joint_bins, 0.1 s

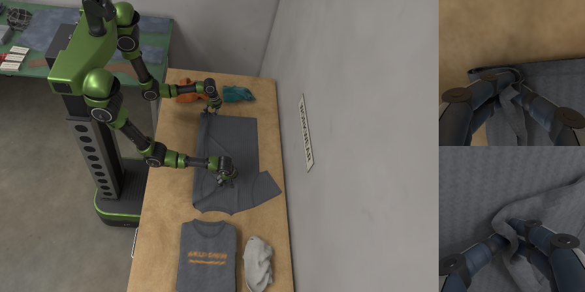R joints 4 23 72 14 -72 158, 619 -237 835, -24 0 -97, -92 -31 23, 0, tips 0 -9 145, 12 4 147, -12 4 147. L joints 8 8 93 13 -77 160, 522 260 831, -24 -1 -97, 94 -24 -23, 0, tips 0 6 146, 12 -6 148, -12 -7 147. Torso joints 663. Base. Camera 467 -1092 2432, 7 57 -82, 99 3 10

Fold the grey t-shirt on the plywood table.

128 129 126 128 129 128 0 128 128 128 128 128 128 128 128 128 128 128 128 128 128 128 0 128 128 128 128 128 128 128 128 128 128 128 128 128
